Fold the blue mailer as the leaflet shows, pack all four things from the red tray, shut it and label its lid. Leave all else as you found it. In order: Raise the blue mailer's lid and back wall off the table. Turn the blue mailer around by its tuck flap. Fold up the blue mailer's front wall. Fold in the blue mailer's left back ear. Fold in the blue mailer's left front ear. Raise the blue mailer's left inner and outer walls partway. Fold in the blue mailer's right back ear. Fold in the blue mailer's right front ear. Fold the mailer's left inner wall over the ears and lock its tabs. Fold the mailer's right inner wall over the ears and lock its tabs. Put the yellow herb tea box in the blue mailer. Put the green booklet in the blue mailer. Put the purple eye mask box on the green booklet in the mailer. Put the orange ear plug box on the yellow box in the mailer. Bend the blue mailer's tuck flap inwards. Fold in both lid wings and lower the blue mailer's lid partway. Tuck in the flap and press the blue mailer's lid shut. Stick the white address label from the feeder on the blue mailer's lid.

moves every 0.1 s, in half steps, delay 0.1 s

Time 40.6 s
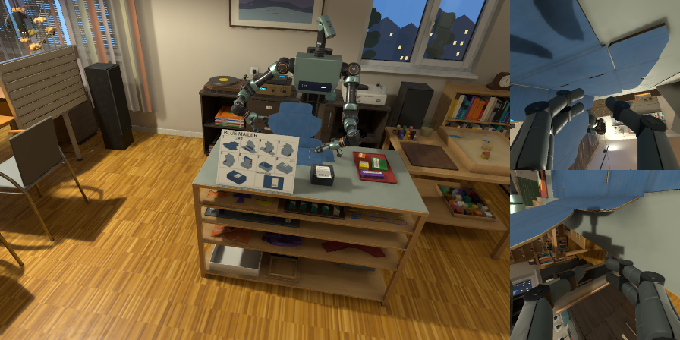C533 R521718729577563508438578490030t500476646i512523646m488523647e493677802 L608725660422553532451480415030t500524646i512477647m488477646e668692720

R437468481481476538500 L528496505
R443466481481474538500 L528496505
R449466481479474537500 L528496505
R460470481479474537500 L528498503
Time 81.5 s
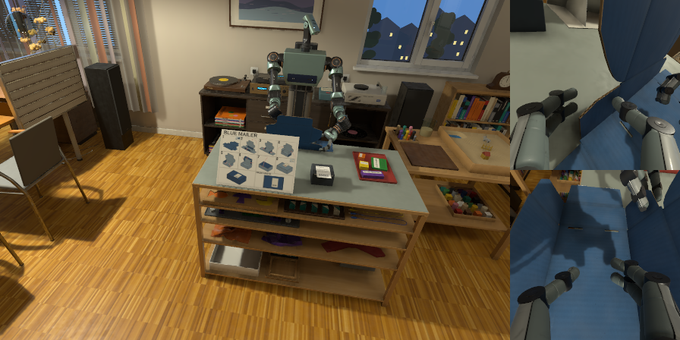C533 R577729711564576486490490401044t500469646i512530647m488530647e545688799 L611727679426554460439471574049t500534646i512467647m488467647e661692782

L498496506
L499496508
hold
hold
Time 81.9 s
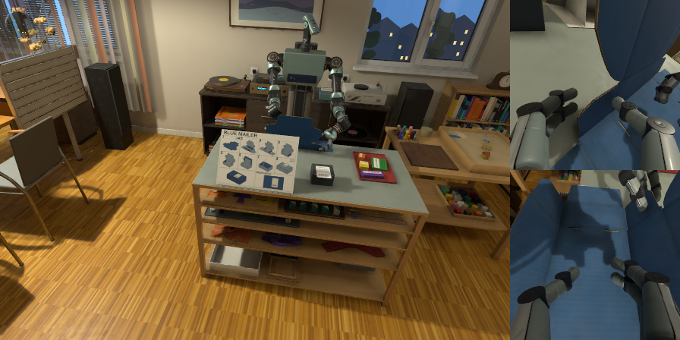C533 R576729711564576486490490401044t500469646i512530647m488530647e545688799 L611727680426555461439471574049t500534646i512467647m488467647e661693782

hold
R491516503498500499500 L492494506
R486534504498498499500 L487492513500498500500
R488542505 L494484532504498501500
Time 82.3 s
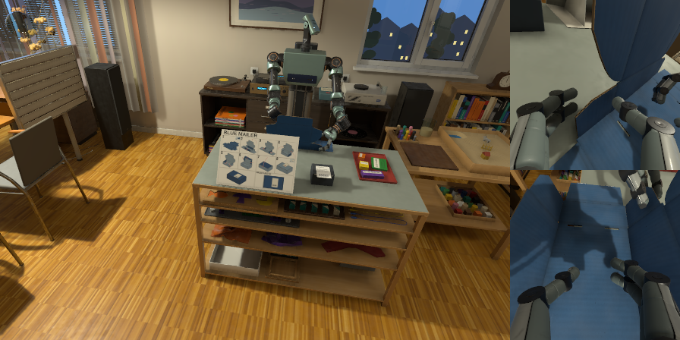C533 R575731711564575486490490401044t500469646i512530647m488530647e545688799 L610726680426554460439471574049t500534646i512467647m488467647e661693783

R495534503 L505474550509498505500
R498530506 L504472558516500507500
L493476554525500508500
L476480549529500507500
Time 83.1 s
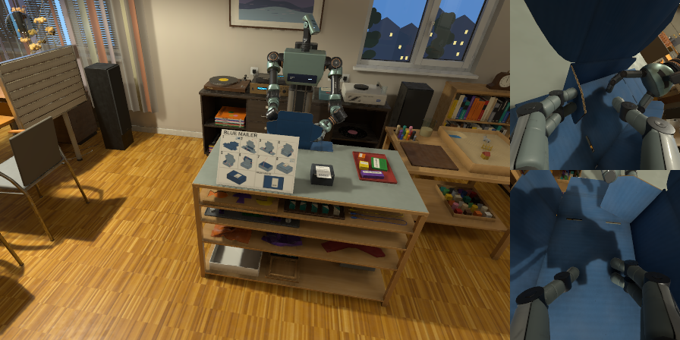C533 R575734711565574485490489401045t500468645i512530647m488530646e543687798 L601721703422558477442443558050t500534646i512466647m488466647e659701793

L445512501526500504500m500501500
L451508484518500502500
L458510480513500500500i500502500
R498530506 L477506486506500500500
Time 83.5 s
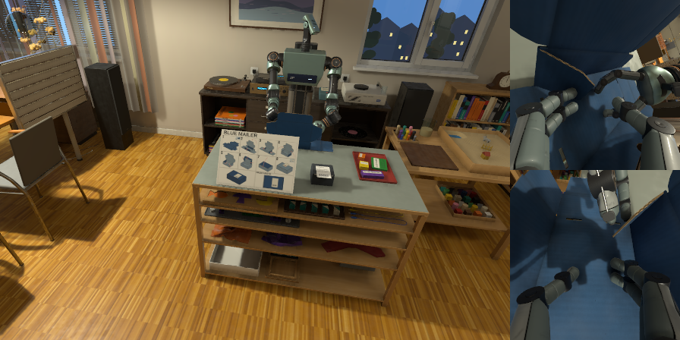C533 R575734711565574485490489401044t500468646i512530647m488529646e543687798 L591723703420559485443435550049t500534646i512466647m488468647e652698790

Rt500502500 L492502493
hold
hold
Rm500502501
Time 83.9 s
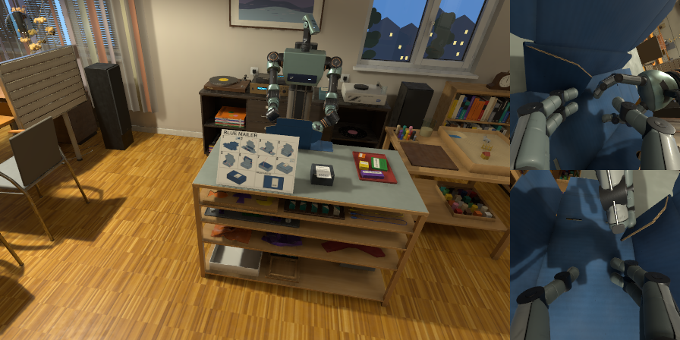C533 R575734711565574485490489401044t500468645i512530647m488529646e543687798 L589723702420559486443434549049t500534646i512468647m488468647e650696787

Rm500502502
Rt500503501
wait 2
Rt500503500 L504500499i500500499
Rm500502501 L527494509492500499500
L552490521482500498500i500499500
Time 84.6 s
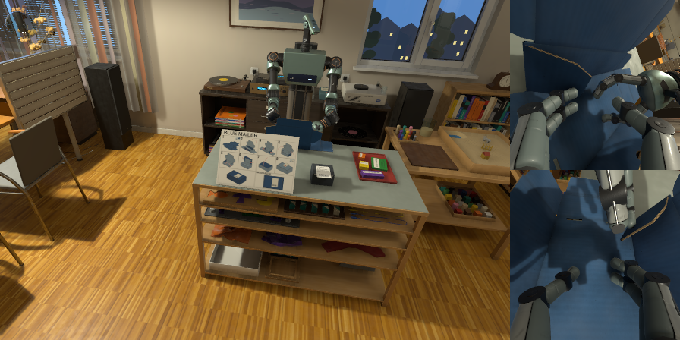C533 R575734711565574485490489401044t500469646i512530647m488530647e543687798 L590723702420559486443434549048t500534646i512468646m488468647e652698789

L565490519475502498500
L569490508472502497500
Rm500502501 L570482485472502495500
L567472469477502494500
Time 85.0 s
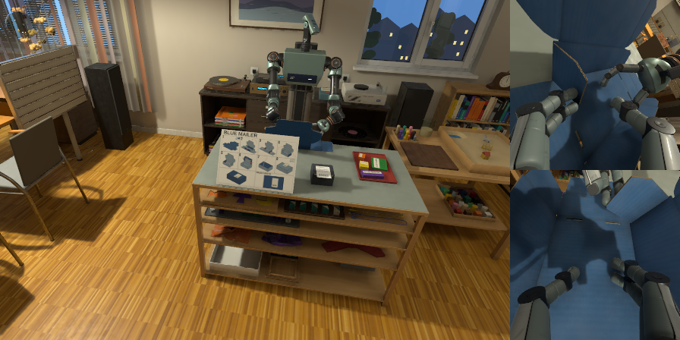C533 R575734711565574485490489401044t500469646i512530647m488530647e543687798 L605720705422557475442447561049t500534646i512467646m488468647e664703796

Rt500503499 L540478475488500498500
Rm500502501 L514492488496500499500
hold
hold
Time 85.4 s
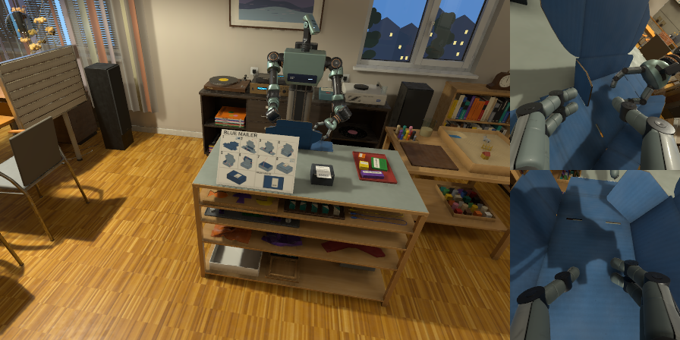C533 R575734711565574485490489401044t500469645i512530647m488530646e543687798 L612717701423556471441453566049t500534646i512467646m488468647e668701795

hold
hold
L497502497
L498504493
Rt500504501
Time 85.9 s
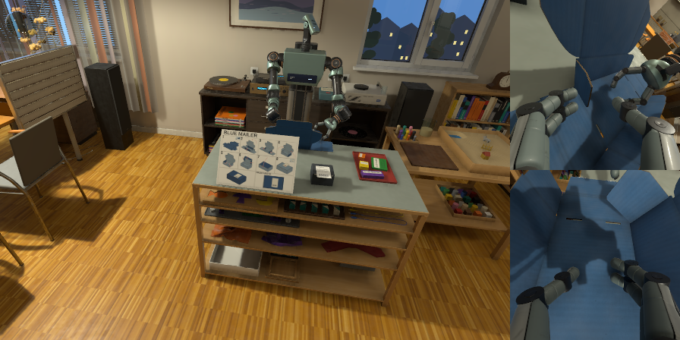C533 R575734711565574485490489401044t500469645i512530647m488530646e543687798 L612717701423556471441453566049t500534646i512467646m488468647e667701794

L499502496
Rm500503502
hold
Rm500502502 L502502501502498501500
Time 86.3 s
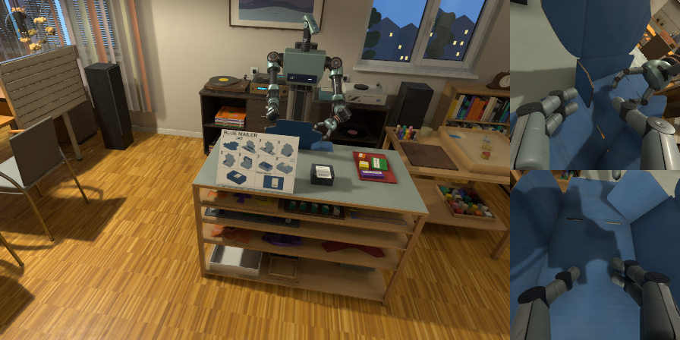C533 R575734711565574485490489401044t500469646i512530647m488530646e543687798 L612717701423556471441453566049t500534646i512467646m488468647e667701794

Rt500503500 L522508524519486506500
L545516550539474510500
L557518569544470512500
L559514576542472512500
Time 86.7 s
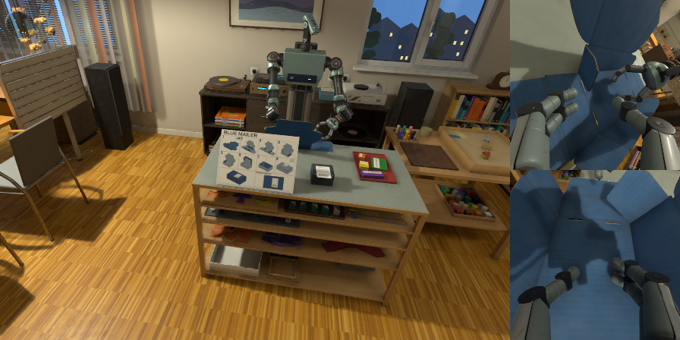C533 R575734711565574485490489401044t500469646i512530647m488530647e543687798 L618719708424558471436440548049t500534646i512467646m488468647e673703799

L554510581539476510500
Rt500503499 L543506581537480510500
L525506584539478509500
L506506584541476509500
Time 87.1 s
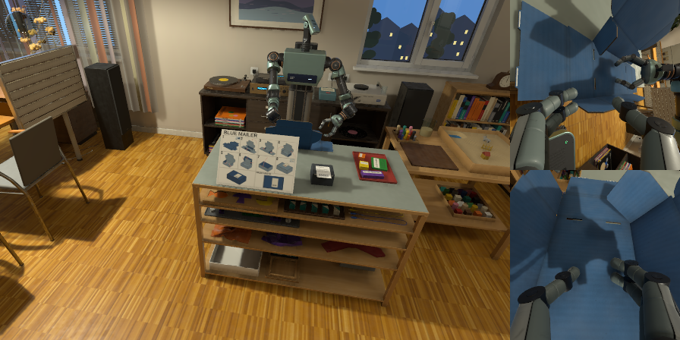C533 R575734711565574485490489401044t500469646i512530647m488530647e543687798 L629721726424560474436425517049t500534646i512467646m488468647e691704814

L467506550539476509500
L433508512537480508500
Rt500503500 L442504490523488506500
L473504491510496501500
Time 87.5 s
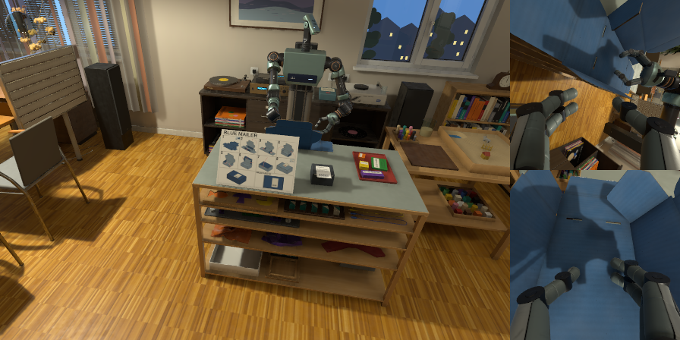C533 R575734711565574484490488401044t500469645i512530647m488530647e543688799 L621722735424561478441421485049t500534646i512467646m488468647e689706821

R498530506503500503500m500503501 L497502497
hold
hold
L495494469500502500500
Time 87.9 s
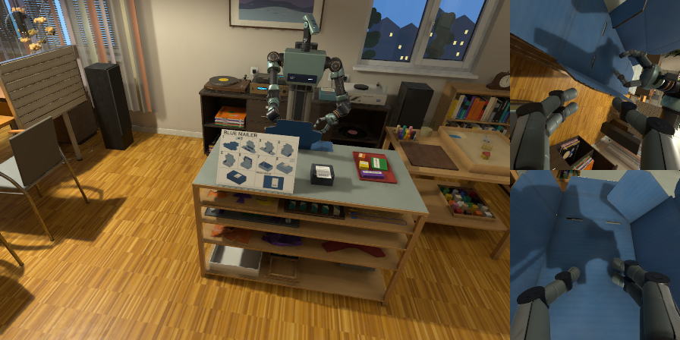C533 R575734711565575485490488401043t500470645i512530647m488531646e543688799 L620722735424562479441421484049t500534646i512467646m488468647e685708820

L489490444500506500500
Rt500502501 L479488436500512500500
L467490434500514500500
Rt500501501 L456494427501514498500
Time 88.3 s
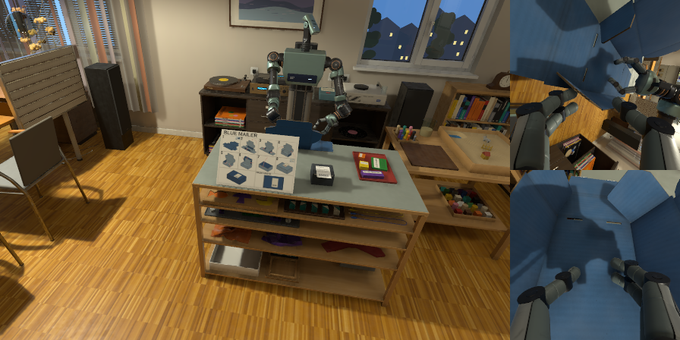C533 R575734711565575485490488401043t500470645i512530647m488531646e543688799 L617720724423561483440421487049t500534646i512467646m488468647e679707810

L448496422501516498500
Rm500501501 L439500449500516500500
L433504485500516500500
Rt500501500 L436510509498514499500
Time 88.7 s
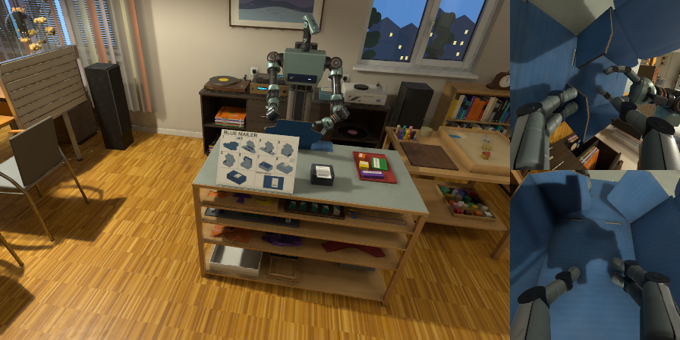C533 R575734711565575485491489401044t500469646i512530647m488530646e543687798 L604719713421562494439421495049t500534646i512467647m488467647e661700792

L447512521498512499500
L459514529500510500500
L467512529500506500500
L481508519
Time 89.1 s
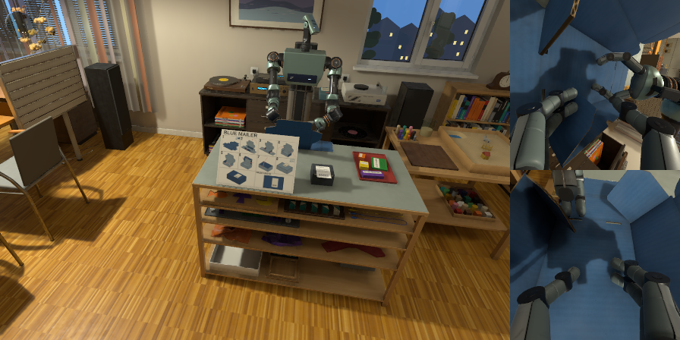C533 R575734711565575485491489401044t500469645i512530647m488530646e543687798 L595721717421562499438421500049t500534646i512467647m488467647e655701793

Rt500501501 L494502506
Rm500501502
hold
hold
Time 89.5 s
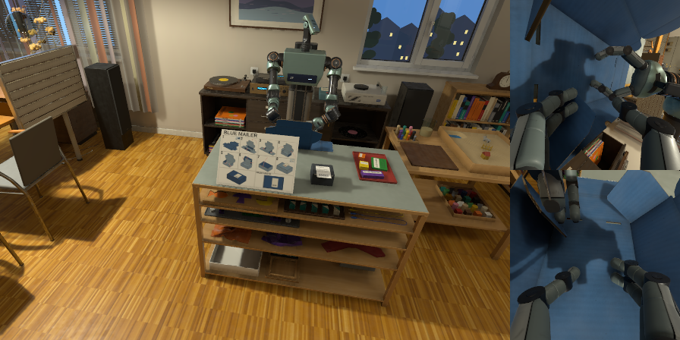C533 R575734711565575485490488401044t500469646i512530647m488530647e543687798 L593722719421562500438421501049t500534646i512467647m488467647e653702795

hold
Rt500501500m500502501 Lm500499499
hold
hold
L502500494m500499500
